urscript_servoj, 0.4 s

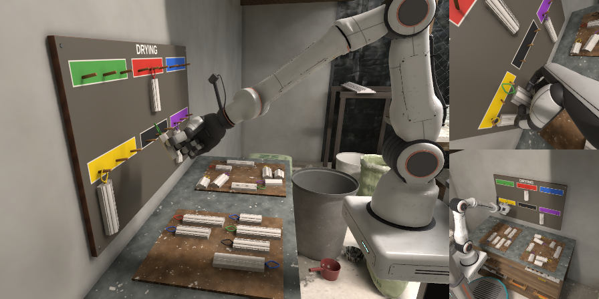R joints 6 7 120 21 -5 80, 749 -35 1120, 79 50 -37, 34 -84 -41, 25, tips 23 35 155, 24 98 156, 9 64 89, -14 61 80, -31 59 72. Torso joints 534. Base. Camera 490 741 1382, 9 -94 -32, -100 -9 -1
servoj([0.1051, 0.1172, 2.0939, 0.3599, -0.0818, 1.3957])
rq_move(207)
set_thumb([0.023, 0.035, 0.155])
set_index([0.024, 0.098, 0.156])
set_middle([0.009, 0.064, 0.089])
set_ring([-0.014, 0.061, 0.080])
set_little([-0.031, 0.059, 0.072])
set_torso([0.534])
set_base([0.000, 0.000, 0.0000])

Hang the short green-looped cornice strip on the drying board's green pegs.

servoj([0.0144, 0.0962, 2.1236, 0.8786, -0.4861, 1.1541])
rq_move(236)
set_thumb([0.024, 0.043, 0.152])
set_index([0.024, 0.090, 0.154])
set_ring([-0.014, 0.061, 0.079])
